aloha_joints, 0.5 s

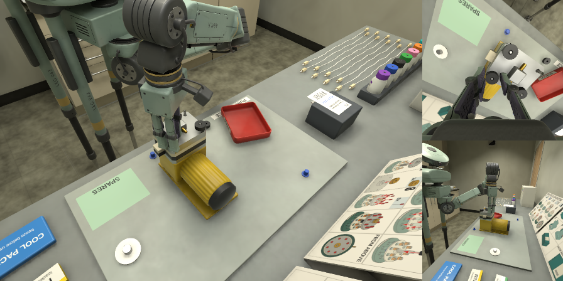R joints -25 114 63 97 61 112 -101, 602 -215 180, 0 0 -100, -30 95 0, 30. Torso joints 599. Base. Camera 879 -473 574, -38 56 -74, 81 58 2
[-0.433, 1.984, 1.095, 1.688, 1.070, 1.950, -1.761, 0.25, 0.599, 0.000, 0.000, 0.000]

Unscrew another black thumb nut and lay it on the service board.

[-0.417, 1.961, 1.079, 1.682, 1.089, 1.977, -0.556, 0.25, 0.599, 0.000, 0.000, 0.000]
